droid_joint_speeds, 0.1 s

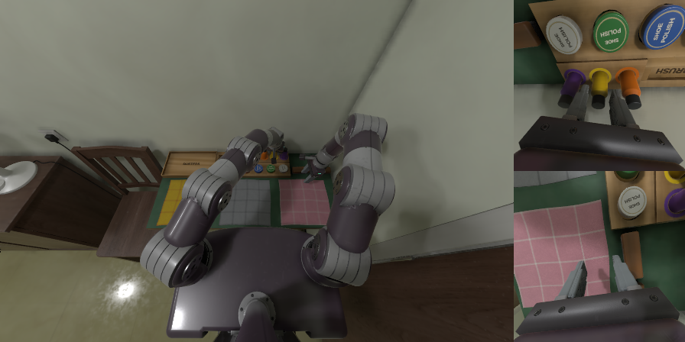R joints 17 49 26 81 28 32 45, 467 -254 71, -1 26 -97, 100 5 1, 48. L joints -29 68 21 39 -11 31 23, 616 -97 89, 36 -9 -93, 25 97 0, 39. Torso joints 787. Base. Head 0 58. Camera 13 -2 849, 53 0 -85, 0 -100 0

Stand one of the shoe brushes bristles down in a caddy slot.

[0.00, 0.00, 0.00, 0.00, 0.00, 0.00, 0.00, 0.48, -0.02, -0.68, 0.31, 0.50, -0.06, -0.13, 0.08, 0.58, 0.000, 0.000, 0.000, 0.00, 0.00, 0.00]
